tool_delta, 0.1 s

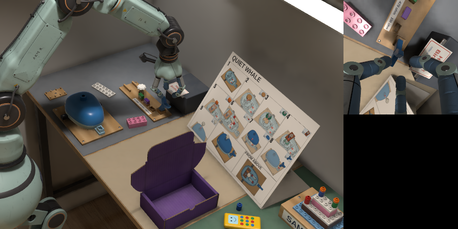R 55 1096 1513, 3 99 13, 80 -10 59, 34, tips 0 -25 146, 21 12 146, -22 13 147. Base. Camera 1204, 4 62 78, 100 -6 0

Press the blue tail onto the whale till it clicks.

R496496527500500503499t500500500i500500500m500500500
